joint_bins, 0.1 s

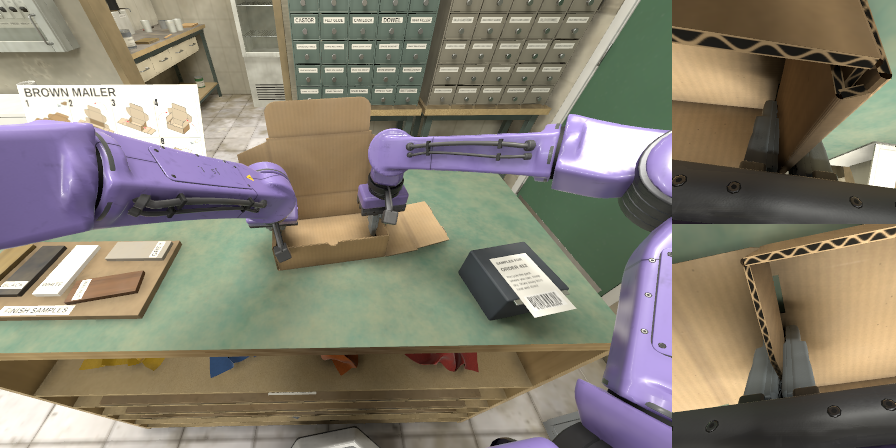R joints 134 32 45 96 -34 -81 67, 535 -174 18, 8 0 -100, -2 100 0, 7. L joints 153 -6 29 102 -43 -39 77, 567 59 36, 54 7 -84, -1 100 8, 15. Torso joints 614. Base. Head -9 45. Camera 128 -12 453, 70 -11 -70, -16 -99 0

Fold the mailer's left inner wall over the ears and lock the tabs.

128 128 128 128 128 128 128 1 128 128 128 127 130 126 128 25 128 128 128 128 128 128
